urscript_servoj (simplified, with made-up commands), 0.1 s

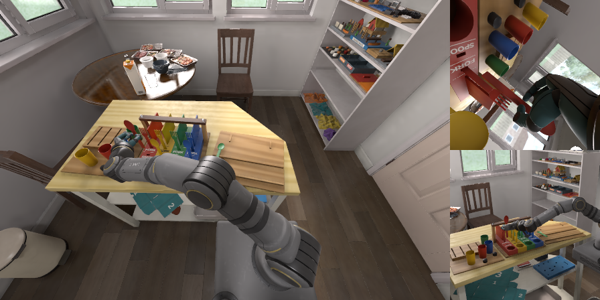R joints -59 48 13 69 -108 50 30, 465 519 184, 94 -27 -21, 27 96 -5, 4, tips 15 27 91, 15 49 92, 5 37 54. Torso joints 478. Base. Head 0 52. Camera 15 160 643, 62 0 -78, 0 -100 0
servoj([-1.0226, 0.8453, 0.2263, 1.2009, -1.8910, 0.8674, 0.5212])
rq_move(243)
set_thumb([0.015, 0.027, 0.091])
set_index([0.015, 0.049, 0.092])
set_middle([0.005, 0.037, 0.054])
set_torso([0.478])
set_base([0.000, 0.000, 0.0000])
set_head([0.0020, 0.8992])

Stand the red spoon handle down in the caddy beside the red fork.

servoj([-1.0383, 0.9244, 0.2058, 1.1975, -1.9319, 0.8855, 0.6065])
rq_move(255)
set_thumb([0.016, 0.031, 0.089])
set_index([0.016, 0.045, 0.090])
